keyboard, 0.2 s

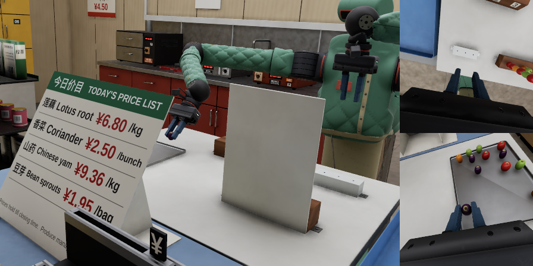R -83 402 1345, -45 70 -55, -78 0 63, 23. L 447 187 1101, 0 100 0, -78 0 63, 28. Base. Camera 476, 1 28 96, 100 -5 0

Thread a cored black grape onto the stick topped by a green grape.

R> d14 r44 x2
